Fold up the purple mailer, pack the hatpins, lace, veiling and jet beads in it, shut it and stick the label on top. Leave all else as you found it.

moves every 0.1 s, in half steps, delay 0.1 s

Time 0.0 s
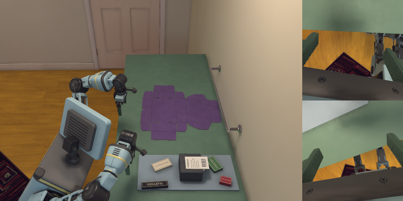C540 R476823493500600499483499401110e443788427 L457807595501600500483500401110e388779618

hold
R500496500 L500496500
R498486501e511504501 L498486501e505498511
R498472501e515502502 L498472499e510490518
R500460500e511490503 L500462500e509478516
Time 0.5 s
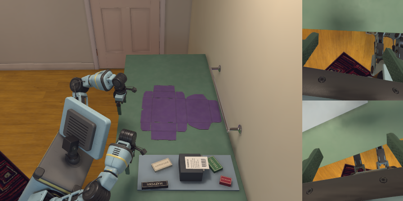C540 R475820493500600499483499401110e444788427 L456805595501600500483500401110e388779618

R500450500499500498500e506480507 L500452500500500500500e507468510
R498444501e503472510 L498444501499500498500e506462507
R498450501e500468506 L498450501e502462506
R500456500e497466505 L498456501e502462506
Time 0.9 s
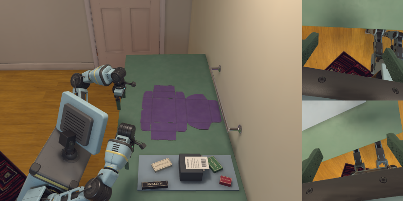C540 R475809493501600499483499401110e446784428 L456794595502600499483500401110e390773621

R500458500e497466505 L500460500e502460506
R498456501e495464504 L500458500e499458504
R498456501499500498500e493462504 L498456499e499458504
R498456501e493462504 L498456499e497458505
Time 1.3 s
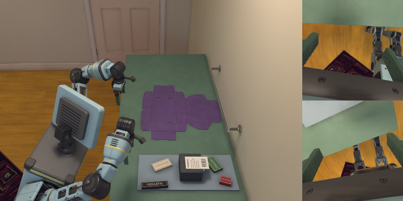C540 R475800493501600499483499401110e445776430 L456785595502600499483500401110e390764622

R498458501e491462505 L498458501499500498500e497456505
R500456500e489460505 L500458500e495454504
R500458500e487462506 L500458500e497452503
R500460500e485462506 L500460500e499450502
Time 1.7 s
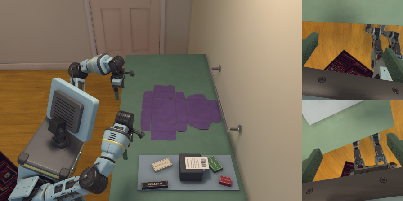C540 R474790493502600499484499401110e443768431 L455776595503600499483500401110e390754622

R502462499e484462509 L502462499e499450502
R504470499501500502500e484468509 L504468499501500502500e501452502
R506484498e486476508 L506482500e503456503
R508500498501500502500 L508496500501500502500e507476504
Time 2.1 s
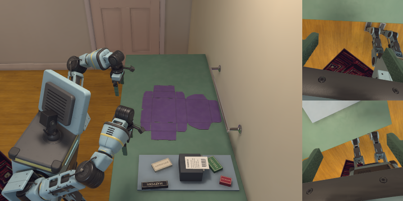C540 R475782493501600499483499401110e439760433 L455768595502600499483500401110e390743623

R504508501501500502500 L506504498501500502500e509494502
L504506499
R500494500
hold
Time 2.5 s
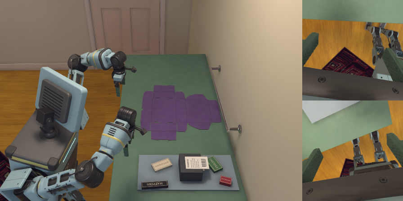C540 R476784493499600499483499401110e439760433 L457769595500600500483500401110e391741623

hold
B500501500
B500503501
B500505501
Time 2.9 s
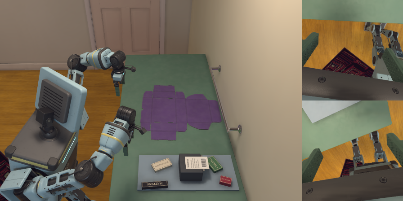C540 R476784493500600499483499401110e439759433 L457768595501600500483500401110e391741623

B499508501
L499498502 B499511502
B499514503
B499517503
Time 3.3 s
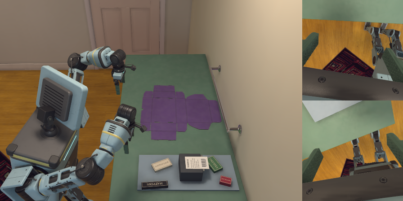C540 R476783497500600500484500401110e439759437 L456768599501600500484500401110e391741627

B499519503
B499521504
B499523505
B498525505
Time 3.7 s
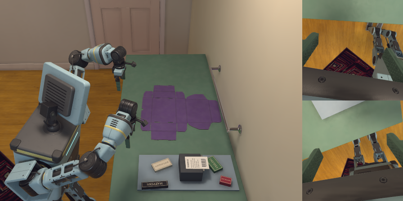C540 R477783507500600499485499401110e441759446 L456768609501600500485500401110e390741635

B498527505
B498530506
B498532506
B498533506
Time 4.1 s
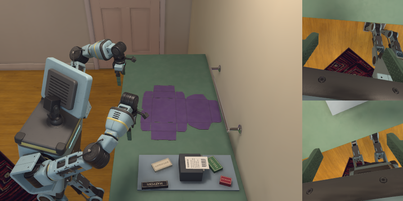C540 R478783521500600500487500401110e443759458 L456768622501600500487500401110e389741647

B498534506
B498535507
B497537507
B497538507
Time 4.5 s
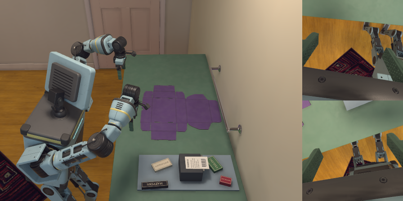C540 R479783538500600499489499401110e445759474 L455768638501600500488500401110e388741662

B497539508
B498540508
B498540508
R500500500 B497540507
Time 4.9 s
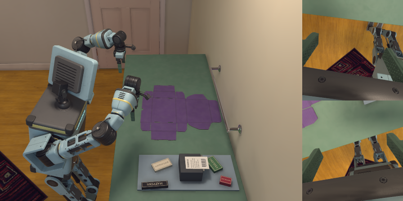C540 R480783557500600499491499400110e447759493 L453768658501600500491500400110e386741679

B497540507
B497541508
B497541508
B497540508
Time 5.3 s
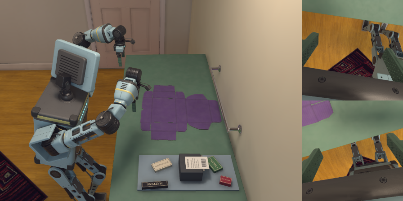C540 R480783577500600499493499400110e449759512 L451768677501600500493500400110e383741696

B498539507
B498539507
B498538507
B497537507
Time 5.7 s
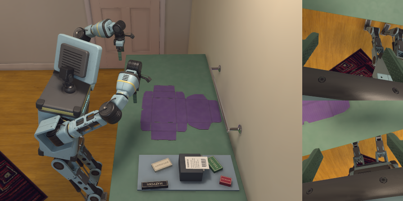C540 R480783596500600499495499400110e450759531 L449768695501600500495500400110e380741714

B497535507
B498534507
B498532506
B498531506
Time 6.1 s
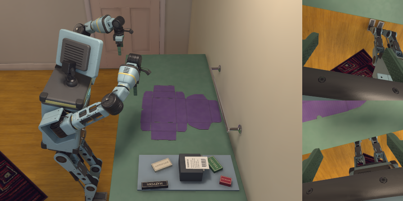C540 R479783614500600499497499400110e451759548 L446768712501600500497500400110e377741729

B498529506
B498527505
B498525504
B499522504
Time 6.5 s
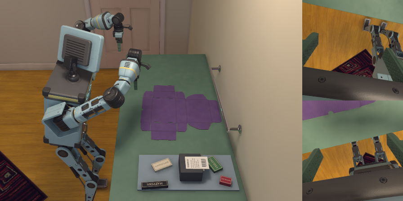C540 R479783628500600499499499400110e451759562 L444768726501600500499500400110e375741742

B499520504
B499518504
B499516503
B499513502
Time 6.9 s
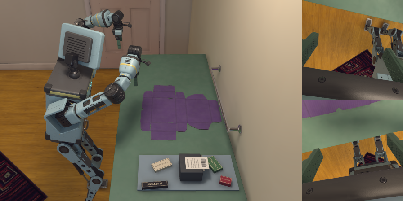C540 R478783638500600499500499400110e451759572 L442768735501600500500500400110e373741751

B499510502
B500507502
B500505501
hold
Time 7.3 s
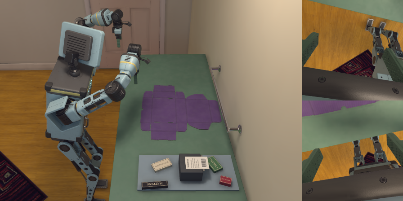C540 R478783642500600499501499400110e451759577 L441768739501600500501500400110e372741755

hold
hold
hold
hold
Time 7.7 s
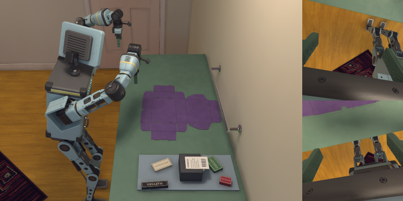C540 R478783642500600499501499400110e451759577 L441768739501600500501500400110e372741756

hold
hold
L499500502
L500502508498500499500
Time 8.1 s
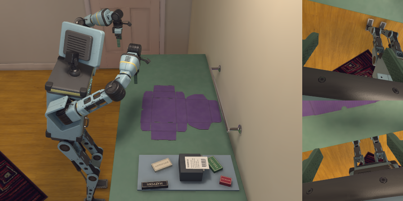C540 R478783642500600499501499400110e451759577 L441768740501600500501500400110e372741756

L501506516495500497500
L501510525493500496500e489518514
L501514533488500495500e486522517
L501516537488500493500e485530521
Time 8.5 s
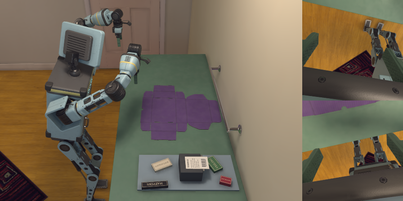C540 R478783642500600499501499400110e451759577 L442770743503600495500495400110e371743758

L502522541485500492500e485538525
L504530547483500491500e485544527
L505536551483502491500e488550529
L509544552482502489500e492556529
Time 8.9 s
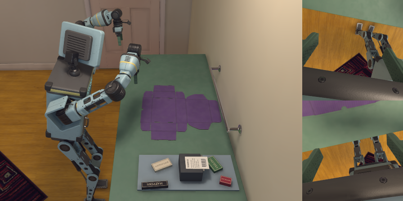C540 R478783642500600499501499400110e451759577 L442775753509598483499483401110e368751763

L512550548480504489500e496562530
L516558547480506489500e502566529
L523568541480510489500e508570527
L531576533480512489500e516574525
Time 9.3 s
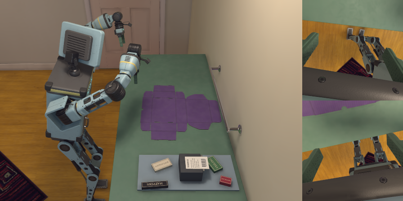C540 R478783642500600499501499400110e451759577 L446787763516593468493469405110e367764770

L537578525481512487500e521574523
L544584516484516488500e533576519
L553586503484518488500e546572515
L562590490486522489500e553570509
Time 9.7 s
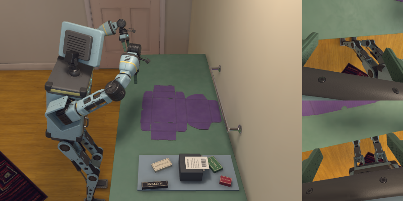C540 R477783643500600499501499400110e451759577 L455804767519586453479457412110e372780775

L567586478490524488500
L571580464493526490500
L576576453495530489500e577550492
L579572443499534488500e581536486
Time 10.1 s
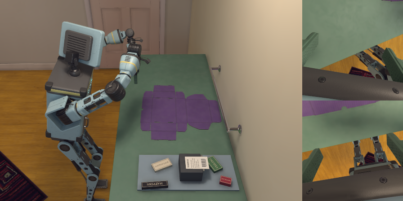C540 R478783642500600499501499400110e451759577 L469822761516581443460453421110e385794775

L586566433504538486500e592526479
L586562424507540489500e598520471
L578548427511540488500e592510466
L575542423515542487500e592502460
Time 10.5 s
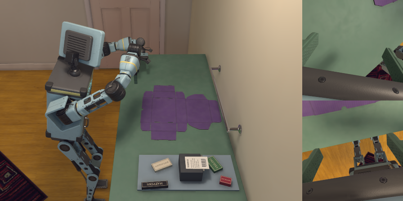C540 R478783642500600499501499400110e451759577 L487834746506582443436459435110e404801771

L570534425519542488500e589492455
L564524429521542487500e586482452
L560516436522542489500e576476448
L554508444524540489500e572472447
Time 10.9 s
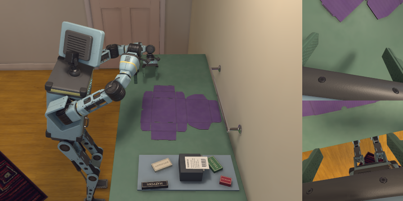C540 R478783642500600499501499400110e451759577 L502841730497589454415474455110e423799761

L550500452526538488500e564468448
L546490457526536488500e554464449
L542488465526534490500e547466448
L540484472524530491500e540466451
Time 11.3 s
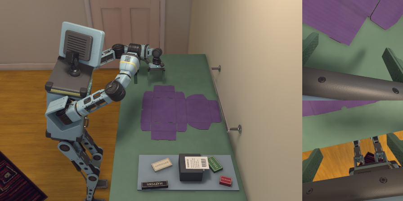C540 R478783642500600499501499400110e451759577 L512840719494596473403488477110e437793749

L535482477522526491500e532466455
L530478481521522492500e526468461
L525478486521520492500e521472467
L522482489517516495500e516478470
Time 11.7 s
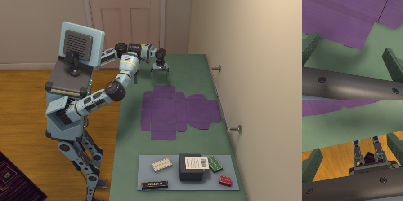C540 R478783642500600499501499400110e451759577 L519836714497599490400496494110e444786740

L517482493513512496500e513480475
L511488495510510497500e508486483
L508490498506506498500
hold
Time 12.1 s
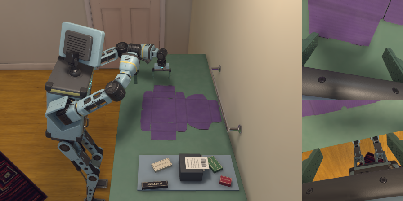C540 R478783642500600499501499400110e451759577 L522832713500600499400500503110e447781734

L502500499
hold
hold
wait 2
R499500502502500501500
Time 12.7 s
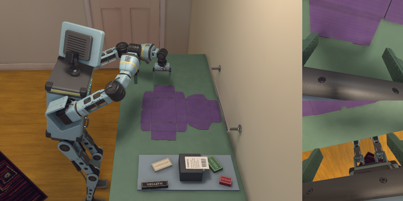C540 R478783642500600499501499400110e451759577 L522832713499600500400499503110e448781733

R496502507505500503500
R495504510506500505500
R491504513509500508500e501500496
R489506518514502511500e502500491
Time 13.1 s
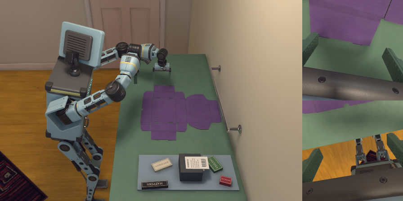C540 R477784644498600503501503400110e452760577 L522832713499600500400499503110e448781733

R486504523516504512500e501502489
R481502527519504515500e502500491
R480502531522504517500e502504487
R479500533525504520500e505506488
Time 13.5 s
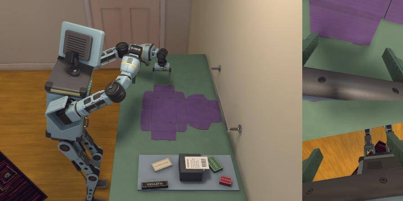C540 R473785649488598516497515401110e452760575 L522832713499600500400499503110e447781733

R475494537526506524500e504508486
R474490539529510527500e506508486
R473484541529512529500e506510484
R473474541531514533500e503508480
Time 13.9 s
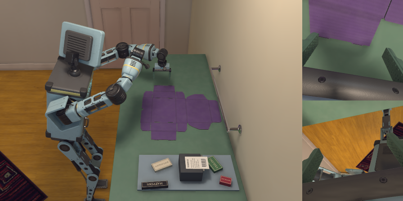C540 R468783657473589536487534407110e453761573 L522832713499600500400499503110e448781733

R475468541534516536500e506512479
R481460541535520540500e506510479
R487454539534522544500e506512479
R492446538533524547500e504510480
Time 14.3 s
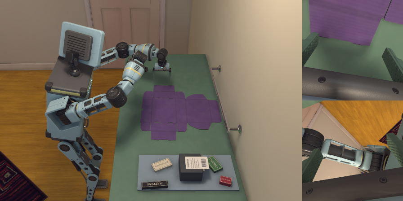C540 R463776666458568560464548420110e454763569 L522832713499600500400499503110e448781733

R504440534532528551500e503510476
R517434530533530555500e503510476
R530430524532532557500e505516475
R544430516529534562500e505516474
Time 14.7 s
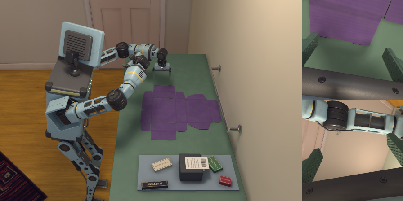C540 R465763674454533582431545443110e455765564 L522832713499600500400499503110e447781733

R561436509528536567500e505516474
R578442502527540569500e504518472
R592452494524540572500e502516472
R606466483520540575500e500514473
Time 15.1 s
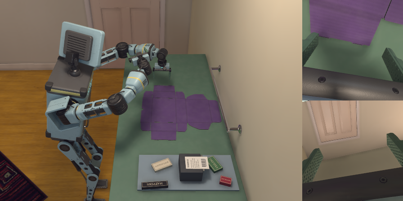C540 R479750675472496596404511473110e456768559 L522832713500600500400500503110e447781733

R619484473519542578500e502516472
R623504464515542579500e502518470
R625528457514542581500e500516471
R623544449512542584500
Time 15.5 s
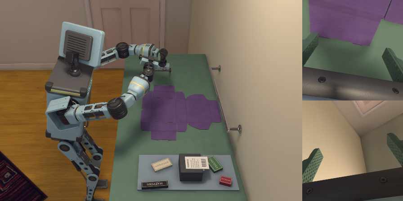C540 R505748669511478597410457501110e456771553 L522832713499600500400499503110e448781733

R616572442509540585500
R608594437507540586500
R593608433505540586500
R575626430501538587500e497512476
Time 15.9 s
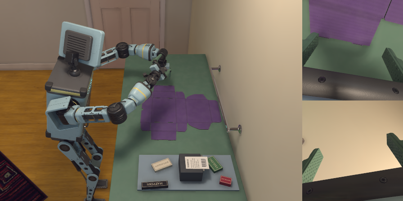C540 R528764656550492586456412517110e456775547 L522832713499600500400499503110e448781733

R555636425498536586500
R538646424494536585500
R523638422490536580500
R507626425488536572500
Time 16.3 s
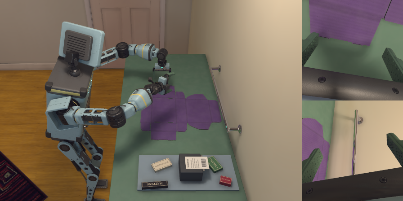C540 R539794640565531570522405522110e455777542 L522832713499600500400499503110e447781733

R497608428483534563500
R492594429482530558500
R490578430479528550500
R484566432478526546500
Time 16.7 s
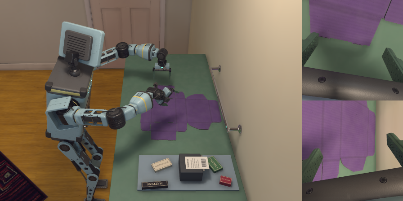C540 R538816624557566549567428520110e455778541 L522832713500600500400500503110e447781733

R481552435479524542500
R477544438480524537500
R474534441481522535500
R471526446481520533500
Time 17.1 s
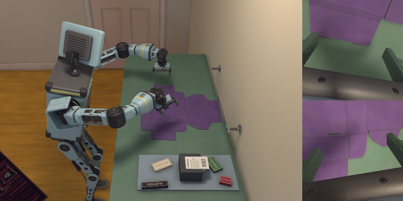C540 R533827610541587529588454515110e455778542 L522832713499600500400499503110e447781733

R470522448482518530500
R470518455483516528500
R471512459487514527500
R471508465488512524500
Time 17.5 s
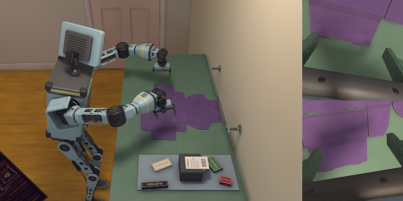C540 R527831600523597513597476507110e455777543 L522832713499600500400499503110e447781733

R474506468488512522500
R476502474489510518500
R479500477492508515500
R482500480494506514500
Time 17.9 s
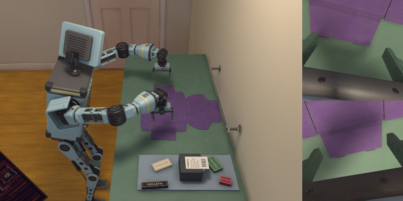C540 R521832593509600504600491500110e455776544 L522832713499600500400499503110e447781733

R485500484495506512500
R488500489494504508500
R491500492495502506500
hold
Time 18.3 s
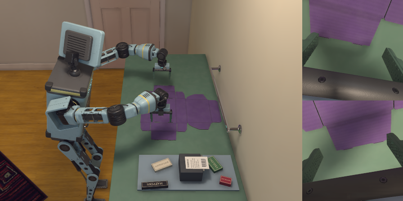C540 R518832590501600500600499497110e455776545 L522832713499600500400499503110e448781733

hold
hold
R500516500500500500460 L499514498501500498460
R500532500500500500460 L498530494501500498460
R498552499500500500460 L498546492500500500460
